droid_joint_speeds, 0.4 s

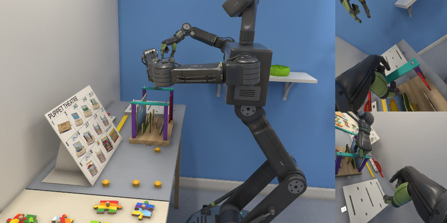R joints 97 94 -78 92 125 -69 -42, 423 -459 1129, 20 18 -96, 74 62 27, 26, tips 16 18 124, 15 75 126, 7 43 74, -10 41 66, -21 39 60. L joints 85 0 -82 75 97 -60 -19, 436 -186 1001, -4 -3 -100, 1 100 -3, 22, tips 17 -22 107, 17 -72 108, 6 -45 64, -10 -42 57, -22 -41 51. Torso joints 431. Base. Camera 227 1385 1413, 9 -94 -32, -99 -11 2

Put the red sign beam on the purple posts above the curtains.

[0.00, 0.00, 0.00, 0.01, 0.00, 0.01, 0.01, 0.73, 0.000, 0.000, 0.000, 0.000, 0.000, 0.000, 0.000, 0.000, 0.000, 0.000, 0.000, 0.000, 0.000, 0.000, 0.000, 0.07, 0.55, 0.08, 0.63, -0.08, 0.02, 0.37, 0.72, -0.001, -0.003, -0.002, -0.002, 0.001, 0.001, 0.000, 0.002, 0.016, 0.000, 0.002, 0.012, 0.000, 0.003, 0.013, 0.003, 0.000, 0.000, 0.000]
